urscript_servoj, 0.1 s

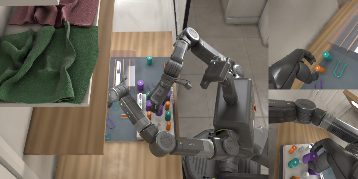R joints 141 11 -77 89 -72 73 -156, 450 119 1014, 0 0 -100, 45 89 0, 29, tips 15 25 124, 24 69 125, 6 70 125, -10 43 56, -22 42 51. L joints 132 21 -91 58 85 -75 32, 737 129 947, 0 0 -100, -99 12 0, 34, tips 15 -22 124, 24 -72 125, 6 -72 125, -10 -40 66, -22 -39 59. Torso joints 85. Base. Camera 345 879 2328, 16 -53 -83, -97 -24 -3
servoj([2.4661, 0.1917, -1.3471, 1.5568, -1.2618, 1.2714, -2.7297]) # right
rq_move(177) # right
set_thumb([0.015, 0.025, 0.124]) # right
set_index([0.024, 0.069, 0.125]) # right
set_middle([0.006, 0.070, 0.125]) # right
set_ring([-0.010, 0.043, 0.056]) # right
set_little([-0.022, 0.042, 0.051]) # right
servoj([2.2996, 0.3698, -1.5939, 1.0199, 1.4802, -1.3024, 0.5615]) # left
rq_move(164) # left
set_thumb([0.015, -0.022, 0.124]) # left
set_index([0.024, -0.072, 0.125]) # left
set_middle([0.006, -0.072, 0.125]) # left
set_ring([-0.010, -0.040, 0.066]) # left
set_little([-0.022, -0.039, 0.059]) # left
set_torso([0.085])
set_base([0.000, 0.000, 0.0000])

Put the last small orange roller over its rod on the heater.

servoj([2.4441, 0.2006, -1.3620, 1.5963, -1.2875, 1.2450, -2.7099]) # right
rq_move(216) # right
set_thumb([0.015, 0.034, 0.122]) # right
set_index([0.024, 0.065, 0.124]) # right
set_middle([0.006, 0.065, 0.124]) # right
set_ring([-0.011, 0.042, 0.056]) # right
set_thumb([0.015, -0.023, 0.124]) # left
set_index([0.024, -0.071, 0.125]) # left
set_middle([0.006, -0.071, 0.125]) # left
set_base([0.000, 0.000, -0.0001])
